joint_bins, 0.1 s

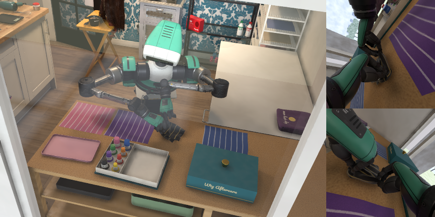R joints 112 59 -88 115 102 -41 -7, 544 -52 838, 6 27 -96, 48 83 26, 0, tips 15 46 121, 24 56 125, 6 52 123, -10 43 56, -22 42 51. L joints 118 24 -88 129 52 -103 77, 464 -4 839, 20 26 -94, -95 30 -12, 0, tips 15 -42 125, 27 -48 125, 5 -49 126, -10 -43 56, -22 -42 51. Torso joints 87. Base. Camera 1880 -330 1993, -79 17 -59, 16 99 7

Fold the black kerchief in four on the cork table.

128 128 127 128 127 125 128 0 128 128 128 128 128 128 128 128 128 128 128 128 128 128 128 126 127 127 128 127 129 130 0 128 128 128 128 128 128 128 128 128 128 128 128 128 128 128 128 128 128 128
